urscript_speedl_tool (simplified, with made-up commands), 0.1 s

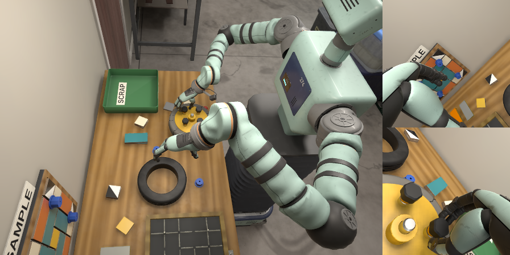R 52 892 709, 2 100 -1, -97 1 -23, 31, tips 13 17 104, 20 62 105, 6 61 105. L 15 587 305, 0 100 0, 100 0 7, 81, tips 13 10 103, 20 -89 104, 5 -89 105. Base. Camera 1898, 7 83 56, 100 -9 0

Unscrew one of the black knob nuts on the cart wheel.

right: speedl(in_tool([0.002, 0.003, 0.000, -0.04, -0.01, 2.10]), a=5)
right: rq_move(173)
right: set_thumb([0.000, 0.029, 0.000])
right: set_index([0.000, -0.024, 0.000])
right: set_middle([0.000, -0.025, 0.000])
left: speedl(in_tool([-0.004, -0.003, 0.002, 0.00, 0.00, 0.00]), a=5)
left: rq_move(0)
left: set_thumb([0.000, 0.000, 0.000])
left: set_index([0.000, 0.000, 0.000])
left: set_middle([0.000, 0.000, 0.000])
set_base([0.000, 0.000, 0.00])
